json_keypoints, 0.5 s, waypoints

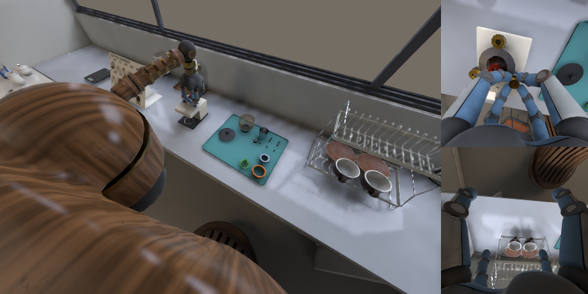R 365 -469 1303, 0 0 -100, 61 79 0, 195, tips 0 -110 179, 109 0 179, 0 109 179, -109 0 179. L 628 618 1072, 4 7 -100, 87 -50 0, 22, tips 0 20 179, 21 0 179, 1 -22 180, -22 0 179. Base. Camera 93 42 1654, 47 33 -82, 57 -82 0
{"right": {"points": [364.8, -468.6, 1423.0, 299.1, -554.2, 1303.1, 430.0, -383.1, 1302.8], "thumb": [0.0, -109.6, 178.9], "index": [109.4, 0.0, 179.0], "middle": [0.0, 109.4, 179.0], "ring": [-109.4, 0.0, 179.0]}, "left": {"points": [623.1, 609.4, 1191.3, 645.7, 607.4, 1071.6, 609.4, 628.4, 1071.7], "thumb": [0.0, 19.7, 178.9], "index": [20.6, -0.2, 179.2], "middle": [1.0, -21.8, 179.8], "ring": [-21.7, -0.5, 179.0]}, "base": [0.0, 0.0, 0.000]}

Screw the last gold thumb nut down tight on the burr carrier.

{"right": {"points": [365.0, -468.6, 1422.9, 299.2, -554.2, 1303.1, 430.1, -383.1, 1302.7]}, "left": {"points": [623.8, 609.3, 1190.7, 636.7, 608.9, 1070.8, 619.7, 626.2, 1071.4], "thumb": [0.0, 10.4, 173.0], "index": [5.5, 0.3, 170.5], "middle": [0.7, -2.5, 169.3], "ring": [-6.0, -0.8, 171.4]}}
